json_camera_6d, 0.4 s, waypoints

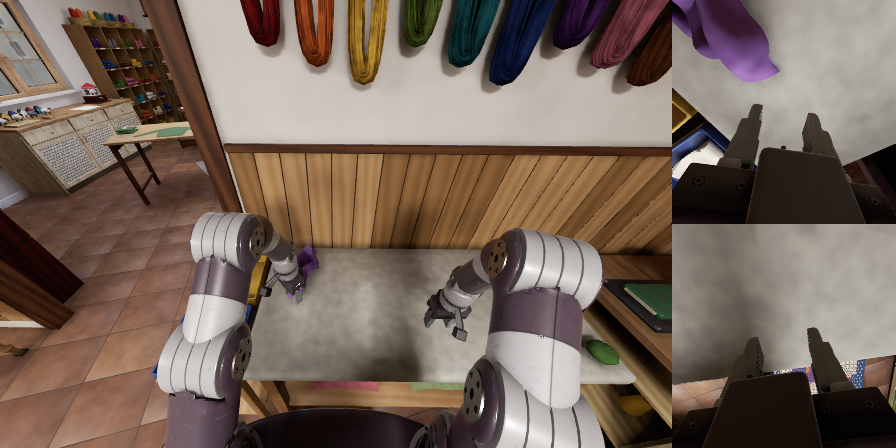R 310 300 686, -1 73 69, 100 1 1, 50. L -146 243 770, 2 76 65, 70 45 -55, 46. Base. Camera 1629, 1 -78 -63
{"right": {"position": [0.310, 0.300, 0.686], "rotation": [0.002, -0.686, 0.727, 1.000, 0.011, 0.007], "gripper": 0.050}, "left": {"position": [-0.146, 0.243, 0.770], "rotation": [0.712, -0.468, 0.523, 0.702, 0.452, -0.551], "gripper": 0.046}, "base": [0.000, 0.000, 0.000]}

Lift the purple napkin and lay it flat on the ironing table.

{"right": {"position": [0.310, 0.300, 0.686], "rotation": [0.002, -0.686, 0.728, 1.000, 0.011, 0.007], "gripper": 0.050}, "left": {"position": [-0.130, 0.232, 0.797], "rotation": [0.864, -0.355, 0.357, 0.502, 0.554, -0.664], "gripper": 0.048}, "base": [0.000, 0.000, 0.000]}
